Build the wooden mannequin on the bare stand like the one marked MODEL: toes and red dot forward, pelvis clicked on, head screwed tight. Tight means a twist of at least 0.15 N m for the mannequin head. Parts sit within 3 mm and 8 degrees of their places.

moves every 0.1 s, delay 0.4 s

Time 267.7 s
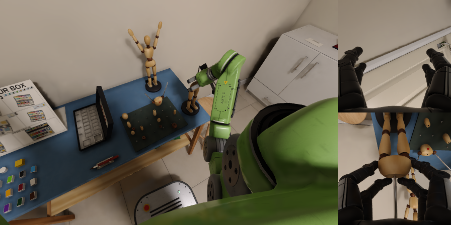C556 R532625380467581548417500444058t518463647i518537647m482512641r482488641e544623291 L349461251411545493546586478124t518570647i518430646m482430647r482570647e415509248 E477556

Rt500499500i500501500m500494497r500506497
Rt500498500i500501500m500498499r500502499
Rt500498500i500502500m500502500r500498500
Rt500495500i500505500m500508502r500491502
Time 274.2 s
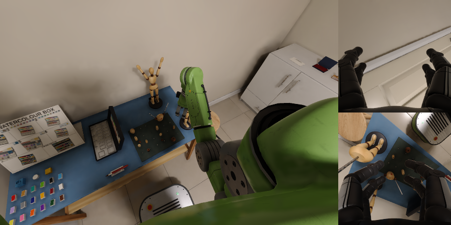C556 R518660357499600500460500409040t518472647i518528647m482528646r482472647e536617284 L349461251411545493546586478124t518570647i518430646m482430647r482570647e415508249 E477556

R491558482500490490500e493516495
R494552485
R497541490
R499528494501500502500
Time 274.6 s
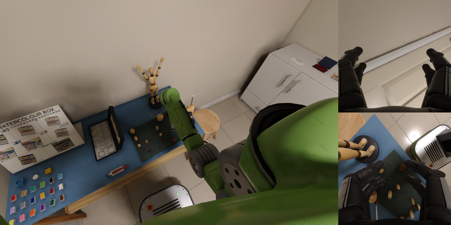C556 R514685349525597495484499401040t518472647i518528647m482528646r482472647e531625282 L349461251411546493546586478124t518570647i518430646m482430647r482570647e415508249 E477556

R500515497
hold
hold
hold
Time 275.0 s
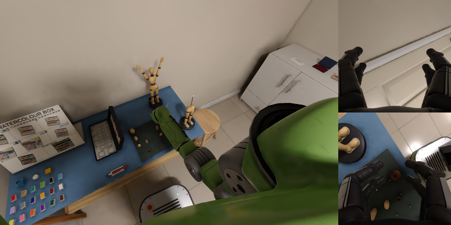C556 R511707343536593497493500400040t518472647i518528647m482528646r482472647e529631281 L349461251411546493546586478124t518570647i518430646m482430647r482570647e415508248 E477556

R500506500
R500512500
R500514500
R500511501
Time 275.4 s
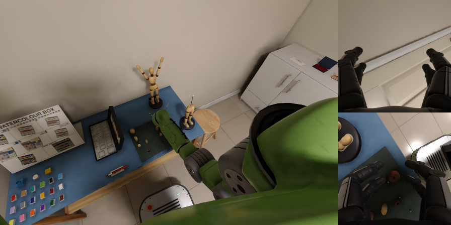C556 R511711342534594498493500400040t518472647i518528647m482528646r482472647e529632280 L349461251411545493546586478124t518570647i518430646m482430647r482570647e415508248 E477556

R501508500
R501505500t500503500i500497500m500497500r500503500
Rt500505500i500495500m500492500r500505500
R501500499500500500500t500505500i500495500m500495500
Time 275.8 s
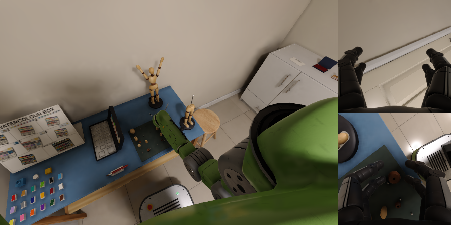C556 R511715342534594498493500400040t518472647i518528647m482528646r482472647e528633281 L349461251411546493546586478124t518570647i518430646m482430647r482570647e415508249 E477556

Rt500505500i500495500m500495500r500505500
Rt500505500i500495500m500495500r500505500
Rt500504500i500495500r500502500
Rt500503499i500496499m500495499r500505499
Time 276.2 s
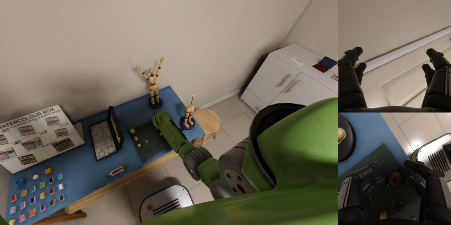C556 R511717343534594498493500400036t518475647i518526647m482526647r482474647e528634282 L349461251411546493546586478124t518570647i518430646m482430647r482570647e415508248 E477556

Rt500505497i500491496m500489496r500511496
Rt500509496i500486494m500484494r500517494
R501496500m500484494r500517494
R501490500i500493497
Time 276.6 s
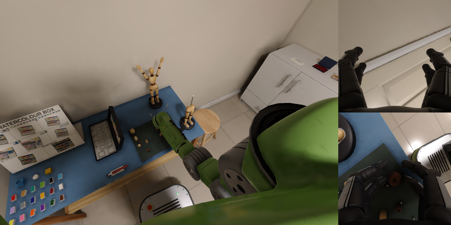C556 R511717342534594497493500400024t518481647i518520647m482522647r482477647e528634282 L349461251411546493546586478124t518570647i518430646m482430647r482570647e415508248 E477556

R501480501i500498499
R501469502t500492504i500512506m500497500r500504500
R502454507i500512506r500505500
R502443512m500496500
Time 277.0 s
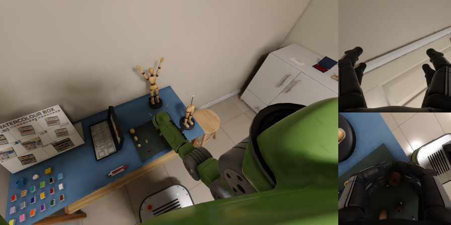C556 R511717342534594497493500400004t518489643i518508642m482521646r482478646e528634282 L349461251411546493546586478124t518570647i518430646m482430647r482570647e415508248 E477556

R504436518r500507499
R505434521m500494499r500507499
R508432522m500493499r500508499
R510433522m500492498r500508498
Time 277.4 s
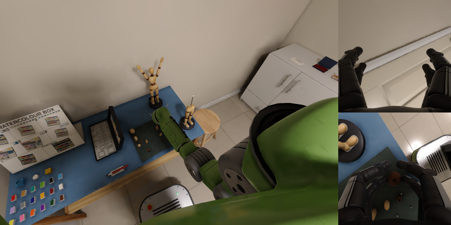C556 R511705344534594498493500400014t518484646i518514645m482522647r482478647e529631281 L349461251411545493546586478124t518570647i518430646m482430647r482570647e415508248 E477556

R515433522m500491498r500509498
R519434522500499499500m500490497r500509497
R524437524
R529442527m500489497r500510497
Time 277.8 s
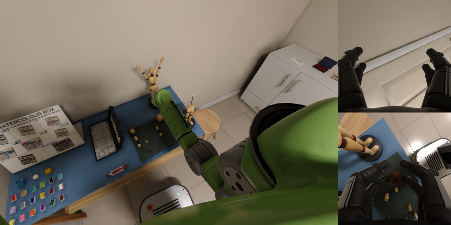C556 R512678352534594498493501400020t518482647i518518647m482522648r482479648e528621285 L349461251411545493546586478124t518570647i518430646m482430647r482570647e415508249 E477556

R532453533m500488496r500510496
R531465536499500500500r500511496
R523481531m500487496
R514492521m500487495r500512496
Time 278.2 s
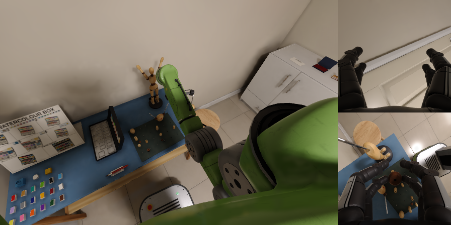C556 R519651361534594499494501400020t518482647i518518647m482522648r482479648e528605292 L349461251411545493546586478124t518570647i518430646m482430647r482570647e415508248 E477556

R506499509m500486495
Rr500513496
Rm500486495r500514495
R500499498m500485495
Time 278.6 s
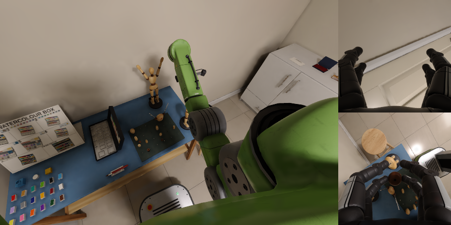C556 R531637375533594497494499400020t518482647i518518647m482521648r482479647e529594304 L349461251411545493546586478124t518570647i518430646m482430647r482570647e415508248 E477556

Rr500515495
Rm500484494r500515494
Rr500516494
Rm500483494
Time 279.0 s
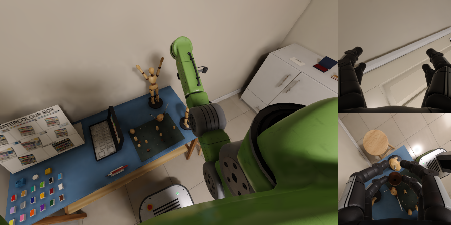C556 R532636377534594498494500400020t518482647i518518647m482521647r482479647e529594305 L349461251411545493546586478124t518570647i518430646m482430647r482570647e415508248 E477556

Rr500517494
Rm500482494
R504499498500500499500r500518494
R511501498m500482493r500519493
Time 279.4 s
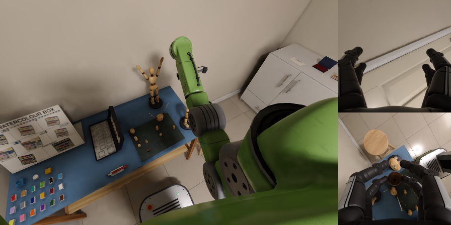C556 R532636377534594498494500400020t518482647i518518647m482521647r482479647e529594306 L349461251411545493546586478124t518570647i518430646m482430647r482570647e415508248 E477556

R515503498500500498500m500481493
R512504499r500520493
R507505499m500480493
R503506499r500521493
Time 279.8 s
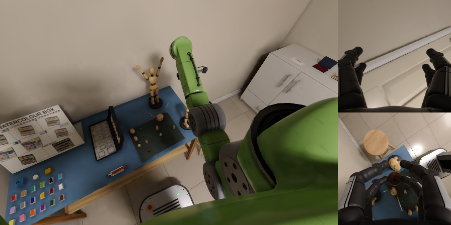C556 R532636377534594498494500400020t518482647i518518647m482521647r482479647e529594306 L349461251411545493546586478124t518570647i518430646m482430647r482570647e415508248 E477556

R501507499m500479492
R500509499r500522492
R500514498
R501523499m500478492
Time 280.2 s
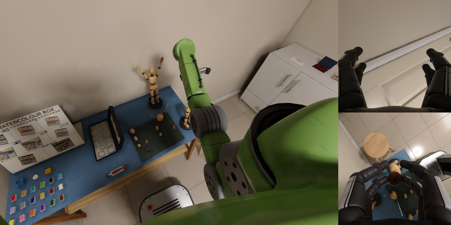C556 R537638377536593498494500400020t518482647i518518647m482521647r482479647e531596305 L349461251411545493546586478124t518570647i518430646m482430647r482570647e415508248 E477556

R501531499m500478491r500523491
R501536499m500477491
R501536499r500523491
R502532499501500500500m500494498r500506498
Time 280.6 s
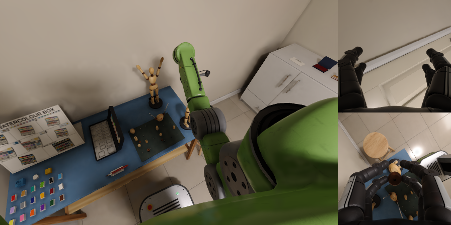C556 R537642377536593498494500400020t518482647i518518647m482521647r482479647e531599305 L349461251411545493546586478124t518570647i518430646m482430647r482570647e415508248 E477556

R501526499m500510504r500491504
R501518499m500513505r500487505
R502514498m500514505r500484505
Rm500517507r500481507
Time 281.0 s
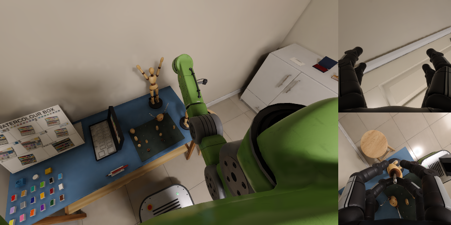C556 R537656377536593497494499400020t518482647i518518647m482505641r482496641e531607304 L349461251411546493546586478124t518570647i518430646m482430647r482570647e415508248 E477556

Rm500519508r500479508
Rm500522508r500477508
Rm500524509r500475509
R504511497m500526509r500472509
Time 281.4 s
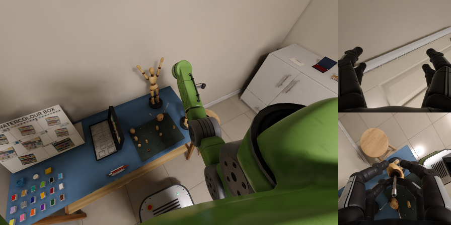C556 R536662379536593499494502400020t518482647i518518647m482506641r482495641e531611305 L349461251411546493546586478124t518570647i518430646m482430647r482570647e415509250 E477556

R504506497m500526510r500483505
R504500496m500528510r500504499
R504496496m500530510r500511497
R504496496m500529508r500511497
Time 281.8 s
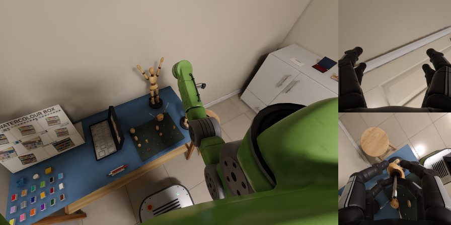C556 R536662379535594500494502400020t518482647i518518647m482508641r482486644e532611305 L349461252411546493546586478124t518570647i518430646m482430647r482570647e415509250 E477556

R503498496m500526506
hold
Rm500517502r500502500
Rm500513501
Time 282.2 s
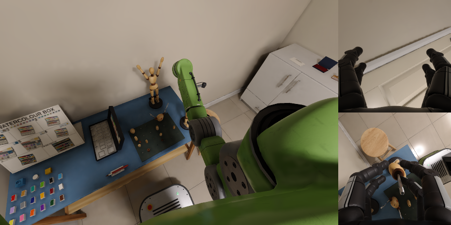C556 R537660378535594499494501400020t518482647i518518647m482515646r482475648e532610304 L349461252411546493546586478124t518570647i518430646m482430647r482570647e415508248 E477556

Rm500511501
Rm500509501
Rm500508501
Rm500507501
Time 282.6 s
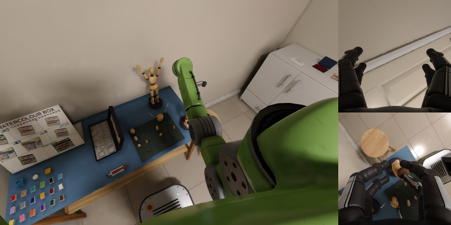C556 R537658378536593499494501400020t518482647i518518647m482526650r482481647e531609304 L349461251411545493546586478124t518570647i518430646m482430647r482570647e415508248 E477556

Rm500506501
Rm500505501
Rm500505501
Rm500502501
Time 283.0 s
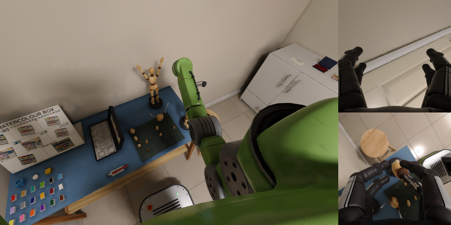C556 R537659378536593498494501400020t518482647i518518647m482525649r482481647e531609304 L349461251411546493546586478124t518570647i518430646m482430647r482570647e415508248 E477556

Rm500493498
Rt500499500i500501500m500492498
Rt500494500i500507500m500499498r500494500
Rt500491500i500509500m500505499r500491500
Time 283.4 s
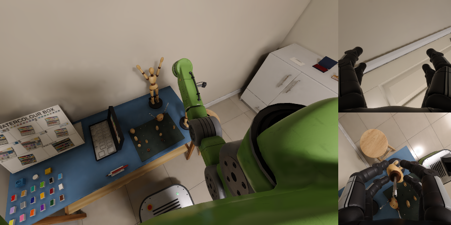C556 R537660377536593498494500400020t518482647i518518647m482527649r482481647e531610304 L349461251411545493546586478124t518570647i518430646m482430647r482570647e415508248 E477556

Rr500492500
hold
hold
hold
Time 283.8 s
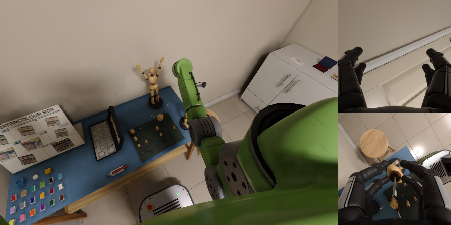C556 R537659377536593498494500400023t518480647i518519647m482521647r482481647e531610304 L349461251411545493546586478124t518570647i518430646m482430647r482570647e415508248 E477556

R501492499
R501479499
R500463499t500497500i500504500m500503500r500497500
R500452499
R484460499500498500500i500503500r500497500
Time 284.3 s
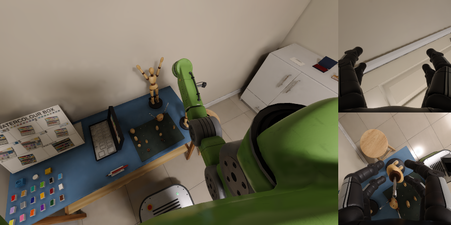C556 R537659377536593498494500400038t518473647i518527647m482527647r482473647e531610304 L349461251411545493546586478124t518570647i518430646m482430647r482570647e415508248 E477556

R459480499501494501500
R441504500502488502500
R436517502503484503500
R439528503504481504500
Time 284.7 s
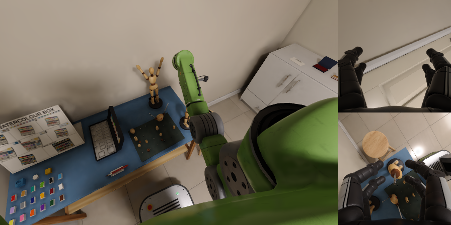C556 R537646377536593499494501400043t518471647i518529647m482529647r482471647e531602304 L349461251411545493546586478124t518570647i518430646m482430647r482570647e415508248 E477556

R443535504504480505500e482522496
R450543506504480505500
R457549508503480506500
R463555508502480506500
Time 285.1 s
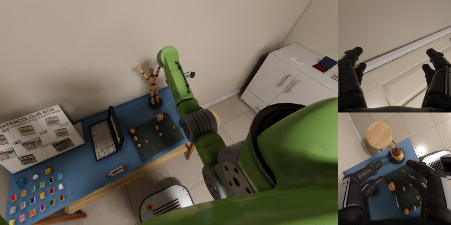C556 R516645378534594506509503400045t518470647i518530647m482530647r482470647e523602304 L349461251411545493546586478124t518570647i518430646m482430647r482570647e415508248 E477556

R468560506502480506500
R475562503502483506500
R485561500502487505500
R494559499501492504500
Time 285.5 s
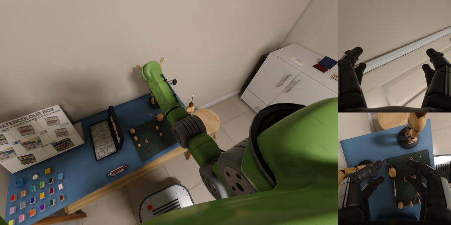C556 R495661381525595518535508407045t518470647i518530647m482530647r482470647e517611303 L349461251411546493546586478124t518570647i518430646m482430647r482570647e415508248 E477556

R500556499501496502500
R502546499
R502534499
R501520499
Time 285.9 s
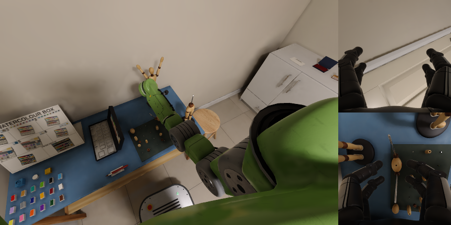C556 R483686383515596523555511417045t518470647i518530647m482530647r482470647e515619303 L349461251411546493546586478124t518570647i518430646m482430647r482570647e415508248 E477556

hold
R502502499
hold
hold
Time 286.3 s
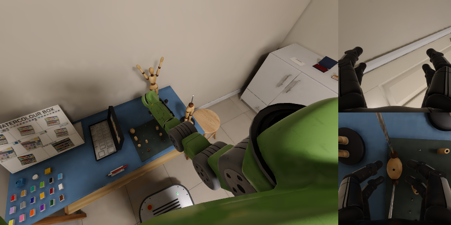C556 R483705383513596524558512419045t518470647i518530647m482530647r482470647e514623305 L349461251411546493546586478124t518570647i518430646m482430647r482570647e415508248 E477556

hold
R501507500
R501515500500500501500
R501514500
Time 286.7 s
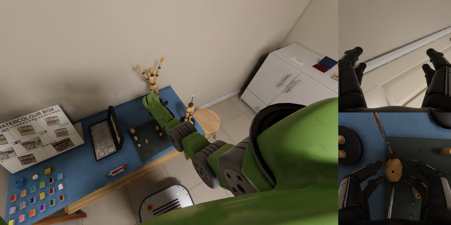C556 R483707383513596524558513419045t518470647i518530647m482530647r482470647e514624305 L349461251411546493546586478124t518570647i518430646m482430647r482570647e415508248 E477556

R501509500t500503500i500497500m500497500r500503500
R501504500t500509500i500491500m500491500r500509500
Rt500507500i500494500m500494500r500506500
Rt500506498i500491498m500491498r500509498
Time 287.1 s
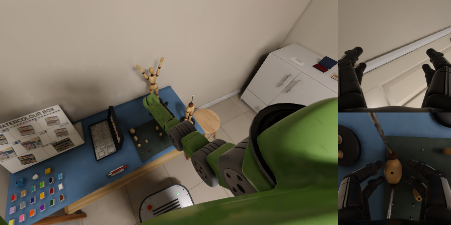C556 R483710383512596524558513419045t518470647i518530647m482530647r482470647e513624306 L349461251411546493546586478124t518570647i518430646m482430647r482570647e415508248 E477556

Rt500511496i500484494m500484494r500516494
Rt500512496i500482494m500482494r500518494
R501498499t500508497i500488496m500488496r500512496
R500494499t500509497i500487496m500487496r500514496
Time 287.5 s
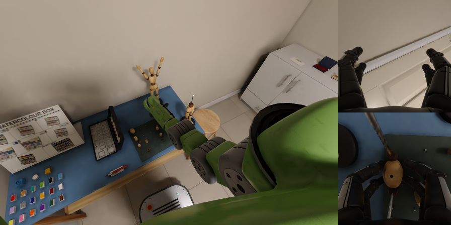C556 R483713383512596524558513419033t518476647i518525647m482524647r482475647e513624307 L349461251411546493546586478124t518570647i518430646m482430647r482570647e415508248 E477556

R501489499t500510497i500486495m500486495r500515495
R503480498
R506472496t500510496i500485494m500485494r500516494
R513459494t500511496i500483494m500483494r500517494
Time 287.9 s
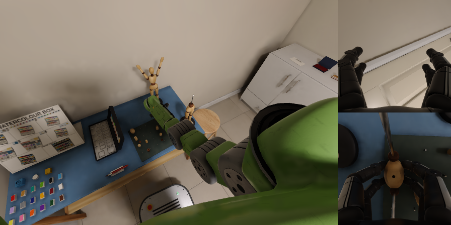C556 R483713383512596524558513419025t519479646i518520645m482520645r482480645e513624307 L349461251411546493546586478124t518570647i518430646m482430647r482570647e415508248 E477556

R521448493500501500500t500513495i500481492m500481492r500520492
R527442493t500514494i500479491m500479491r500522491
R531441495500502499500
R534441497m500479492
